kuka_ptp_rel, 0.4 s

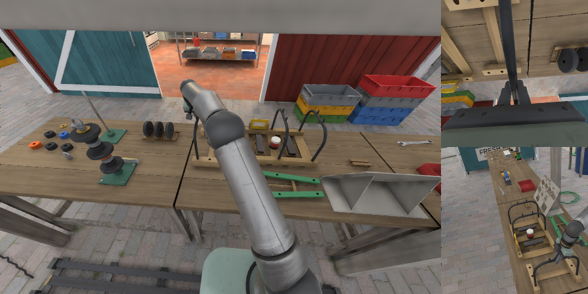R joints -34 49 -9 55 -7 55 32, 713 334 1065, 42 0 -91, 0 100 0, 14. Torso joints 542. Base. Camera 13 157 1555, 70 6 -72, 8 -100 0

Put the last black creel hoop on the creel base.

PTP_REL {A1 1.70, A2 -2.20, A3 0.48, A4 -4.26, A5 0.50, A6 6.05, A7 -2.55}
GRIP(0.0)
